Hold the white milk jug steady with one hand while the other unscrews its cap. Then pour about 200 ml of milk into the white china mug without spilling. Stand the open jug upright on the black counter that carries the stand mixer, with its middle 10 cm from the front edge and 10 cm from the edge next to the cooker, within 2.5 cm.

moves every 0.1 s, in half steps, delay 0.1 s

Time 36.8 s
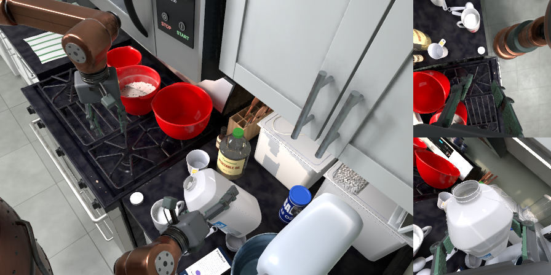C551 R517680351549539578571430490108e483691219 L443664391500600500404500473055e365601429

R449474581505498543500
R438486593505496545500
R434492597505496545500
R430492594505496545500
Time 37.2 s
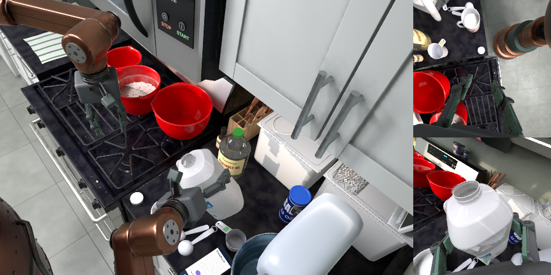C551 R509677365536549579587452490108e487691237 L443664392500600500404500473055e365601429

R426496585503496545500
R406498566505496545500
R390504543505496545500
R379512523505498545500
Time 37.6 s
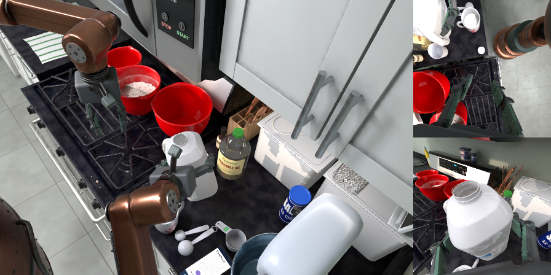C551 R495678377520556581597478491108e484693251 L443664392500600500404500473055e365601429

R381522509504498541500
R411544502501498529500
R445564499501498516500
R476584496
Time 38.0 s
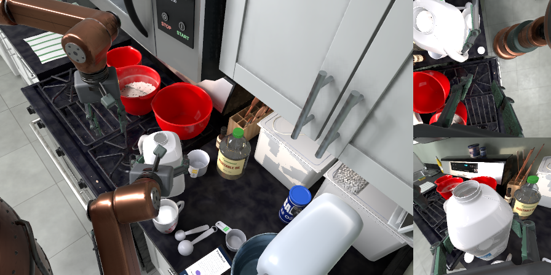C551 R479684378509557582600497492108e475700253 L443664392500600500404500473055e365601429

R491590492
R498580486
R499562482
R501540482
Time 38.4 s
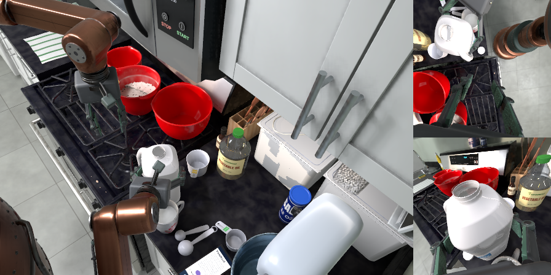C551 R479698377508557582600498492108e469704245 L443664392500600500404500473055e365601429

R500522486
R502510490
hold
R499498496500500502500
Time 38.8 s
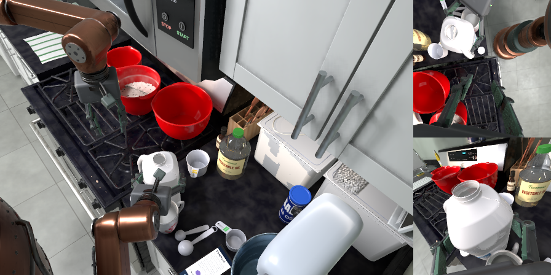C551 R479702376507557582600498492108e468705243 L443664392500600500404500473055e365601429

hold
hold
R500494498500500502500
hold
